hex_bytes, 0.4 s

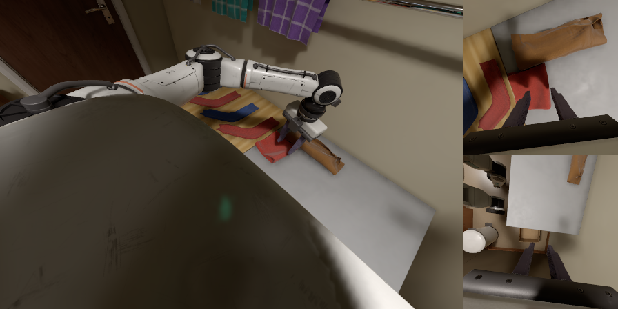R 475 265 -43, 10 99 9, 77 -14 63, 34. L 213 473 376, -7 99 11, 52 13 -85, 53. Base. Head 50 55. Camera 1297, 0 82 57, 100 0 0

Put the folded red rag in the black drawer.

800800800800800800BB982C8279467F38167FD956800800800800800
